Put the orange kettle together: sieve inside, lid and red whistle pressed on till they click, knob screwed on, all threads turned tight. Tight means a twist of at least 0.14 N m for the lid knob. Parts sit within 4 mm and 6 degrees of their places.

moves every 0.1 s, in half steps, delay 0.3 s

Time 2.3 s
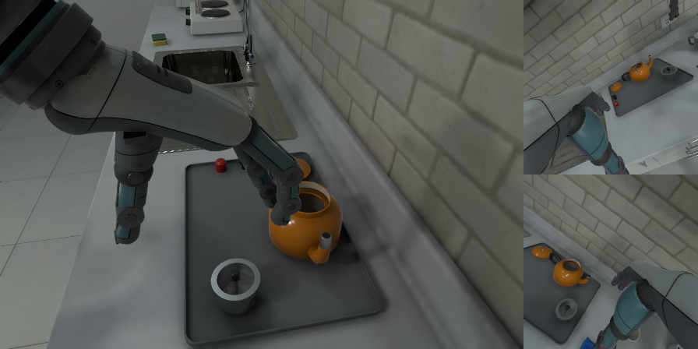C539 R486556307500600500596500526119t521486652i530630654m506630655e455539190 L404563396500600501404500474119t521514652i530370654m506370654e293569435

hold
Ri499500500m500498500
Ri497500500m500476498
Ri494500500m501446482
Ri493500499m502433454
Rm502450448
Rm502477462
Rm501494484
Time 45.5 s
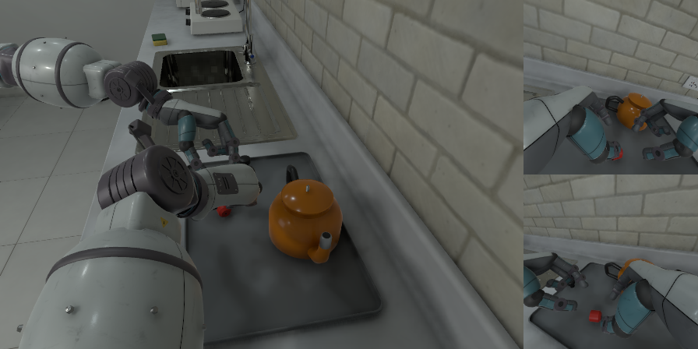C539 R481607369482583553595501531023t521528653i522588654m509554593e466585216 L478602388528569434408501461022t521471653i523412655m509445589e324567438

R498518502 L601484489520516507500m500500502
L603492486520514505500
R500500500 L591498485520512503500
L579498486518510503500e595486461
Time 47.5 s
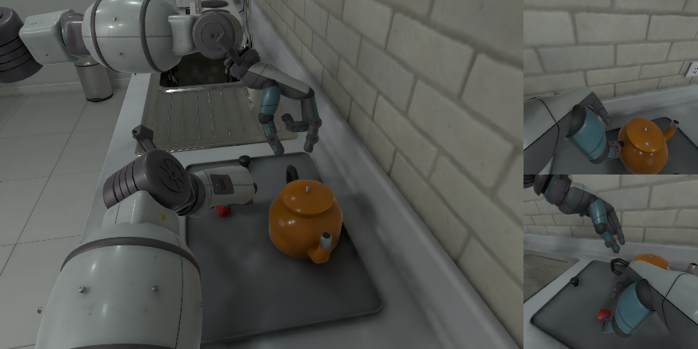C539 R480613374484583554596500529023t521528653i522588654m509554593e465589223 L515591386509587451402500482022t521471653i523412655m509445593e370552423

R497534512500486502500 Lt500490500i501510500
R495532508500492500500 L500500500t500497499i500505499m500500499
R498526506e500508502 Lt500502500i499500500m499500500
Lt500501500i500501500
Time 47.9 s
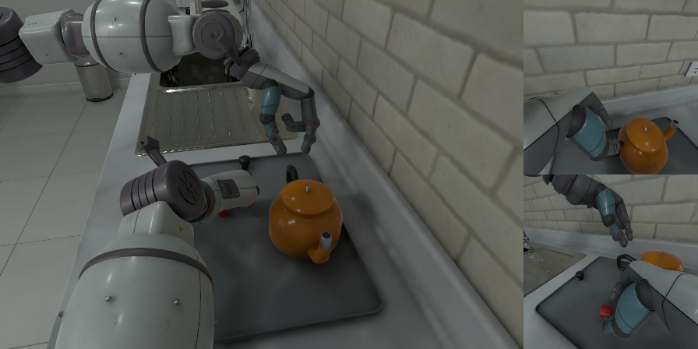C539 R480618376477583551591500541023t521528653i522588654m509554593e465592222 L515591386509587451402500482012t522465653i523419655m509445593e370552423

R500504502 Lt500499501i500502501m500500501
R500500500 Lt500497500
Lt500496500i500502500
Lt500493499i501508498m500500499
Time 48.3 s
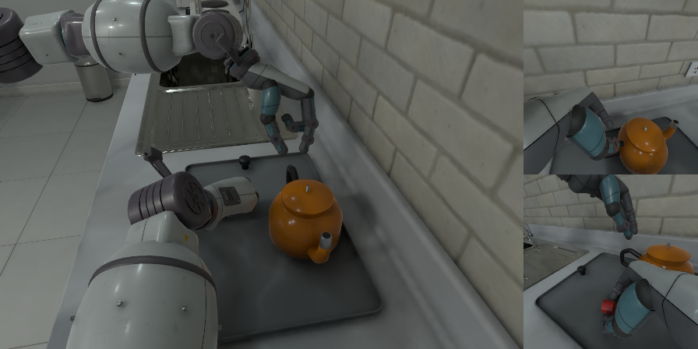C539 R479622377476583550590500543023t521528653i522588654m509554593e465594223 L515591386509587451402500482009t521463653i523422655m508445593e370553423

Rt500504500i500498500 Lt500498500i501504500m500501500
Rt500508500i501494500 Lt500497500
Rt500511500i501491500 Lt500498501i500500501
Rt500511500i501489500 Lt500499500i500502499
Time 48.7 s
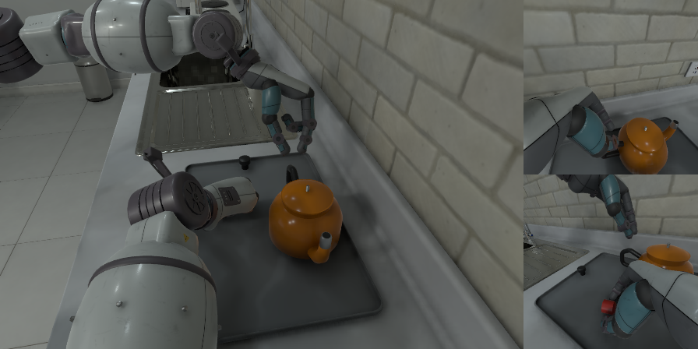C539 R479622377476583551590500543023t521528653i522588654m509554593e465594223 L515591386509587451402500482001t522458653i524428654m509445593e370553423

Rt500501500i500499500 Lt500492498i501510497m500500497
Rt500507498i501493498m500500498 Lt500499500i500501500m500499500
Rt501515495i502486495m500499496 Li500497501
Rt501514496i502488497
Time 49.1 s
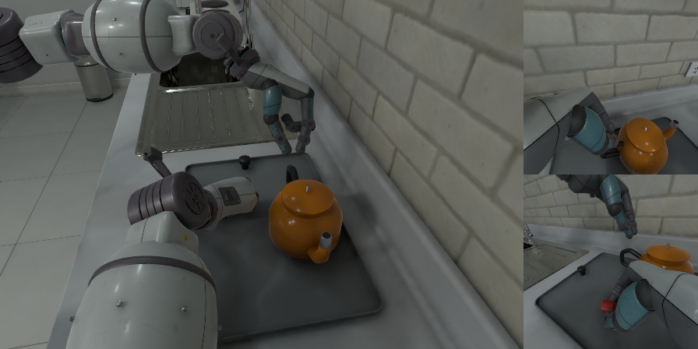C539 R479622377476583551590500543011t522536654i523581655m509554593e465594223 L515591386509587451402500482000t522456653i524430655m509446593e370553423

Rt501509498i501492499m500500496
Rm500500496
Ri501492498m500500496
Rm500500496
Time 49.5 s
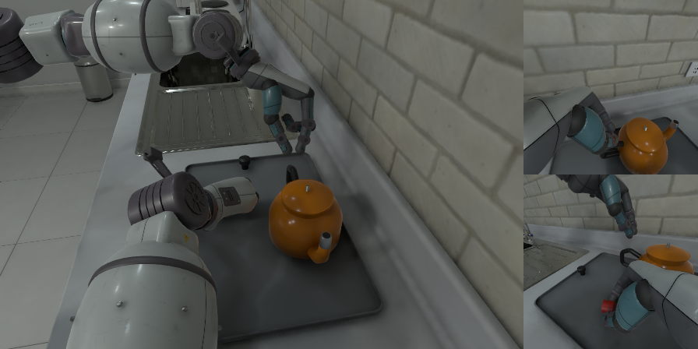C539 R479622377476583551590500543009t521538653i523580654m509553589e465594223 L515591386509587451402500482000t522455653i525429655m509445593e370553423

hold
Rm500500496
R500496500
R500492500m500501497
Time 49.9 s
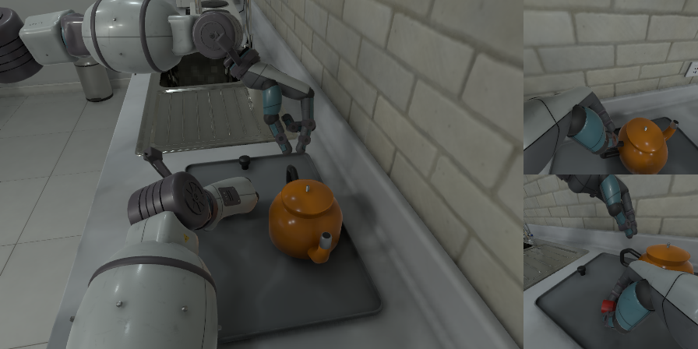C539 R479622377476583551590500543009t521537653i523580655m509554584e465594223 L515591386509587451402500482000t522455653i525429655m509445593e370553423

R500488500
R500486500496500498500
R500482502488500493500m500501498
R498480504483498491500
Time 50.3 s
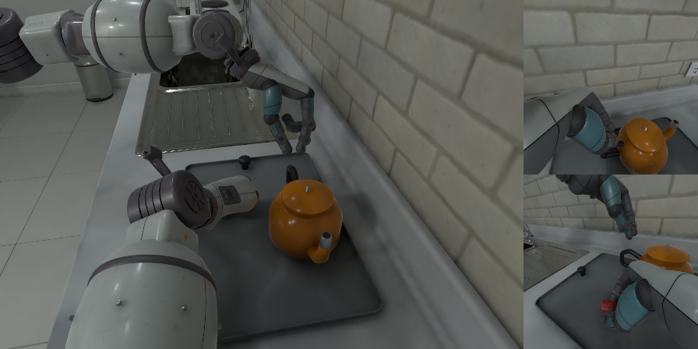C539 R479621377476583551591500543010t521537653i523580655m509554580e465594223 L515591386509587451402500482000t522455653i525429655m509445593e370553423

R498478502479498488500i501491498
R498478498475498486500i501492498
R501478492473498484500t502510498i502491498e497436534
R503480486471498484500e496436532
